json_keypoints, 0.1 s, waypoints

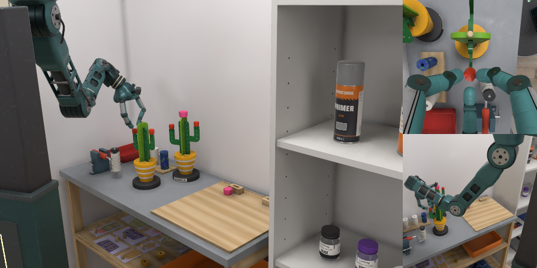R 525 -20 236, -9 -24 -97, -56 82 -15, 21, tips 0 -19 153, 16 10 153, -17 10 153. Base. Camera -993 -877 724, 89 34 -30, 35 -94 -3
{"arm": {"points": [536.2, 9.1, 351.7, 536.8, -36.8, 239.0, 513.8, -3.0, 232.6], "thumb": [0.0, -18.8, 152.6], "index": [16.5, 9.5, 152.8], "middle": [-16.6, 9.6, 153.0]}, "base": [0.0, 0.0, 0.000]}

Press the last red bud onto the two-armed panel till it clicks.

{"arm": {"points": [547.3, 24.9, 343.8, 535.8, -26.2, 234.9, 520.1, -3.0, 229.4], "thumb": [0.0, -12.3, 152.6], "index": [9.9, 5.6, 152.8], "middle": [-10.0, 5.7, 153.0]}}
